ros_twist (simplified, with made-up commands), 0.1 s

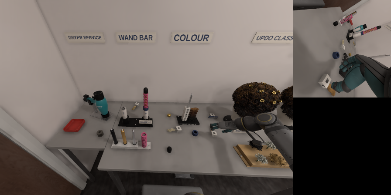R 408 -256 79, 36 -11 -93, 31 95 0, 42, tips 13 12 104, 18 67 105, 4 67 105. Base. Camera 27 161 577, 82 3 -58, 3 -100 0

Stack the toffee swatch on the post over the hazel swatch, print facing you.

twist: {linear: {x: 0.024, y: 0.000, z: -0.063}, angular: {x: -0.05, y: -0.03, z: -0.01}}
gripper: {position: 0.043}
thumb: {thumb_x: 0.000, thumb_y: 0.000, thumb_z: 0.000}
index: {index_x: 0.000, index_y: 0.000, index_z: 0.000}
middle: {middle_x: 0.000, middle_y: 0.000, middle_z: 0.000}
cmd_vel: {linear: {x: 0.000, y: 0.000}, angular: {z: 0.00}}
